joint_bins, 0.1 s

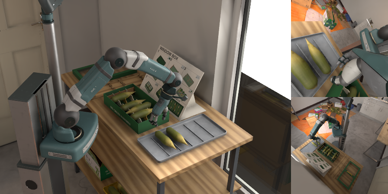R joints -39 40 87 82 160, 427 295 965, -5 23 -97, -57 -81 -16, 40, tips 16 19 124, 23 74 125, 6 74 125. Torso joints 655. Base. Camera 772 -1388 2199, -20 82 -54, 97 24 0

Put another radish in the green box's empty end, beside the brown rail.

129 130 126 131 132 106 128 128 128 128 128 128 128 128 128 128 128 128 128
